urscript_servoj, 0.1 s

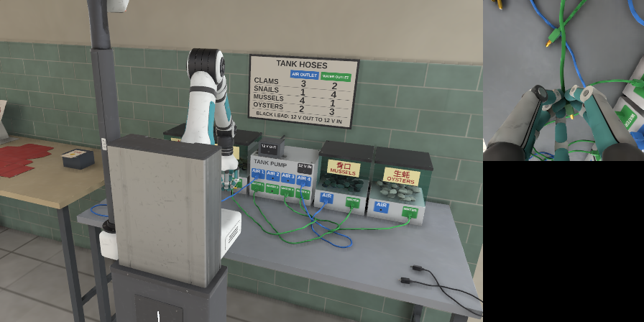R joints -11 16 121 0 42 55, 499 87 114, 2 0 -100, 72 -69 2, 12, tips 0 -12 146, 13 -2 146, 13 12 146, -12 7 145, -3 -2 141. Torso joints 619. Base. Camera -838 -469 751, 88 32 -34, 35 -94 2
servoj([-0.1959, 0.2809, 2.1095, -0.0033, 0.7254, 0.9652])
rq_move(235)
set_thumb([0.000, -0.012, 0.146])
set_index([0.013, -0.002, 0.146])
set_middle([0.013, 0.012, 0.146])
set_ring([-0.012, 0.007, 0.145])
set_little([-0.003, -0.002, 0.141])
set_torso([0.619])
set_base([0.000, 0.000, 0.0000])

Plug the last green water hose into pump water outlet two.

servoj([-0.0844, 0.2949, 2.0812, -0.0132, 0.6909, 0.5815])
rq_move(255)
set_thumb([0.000, 0.002, 0.137])
set_index([-0.008, 0.003, 0.132])
set_middle([-0.003, -0.005, 0.132])
set_ring([0.005, -0.007, 0.131])
set_little([0.007, 0.002, 0.133])
set_base([0.000, 0.000, -0.0007])
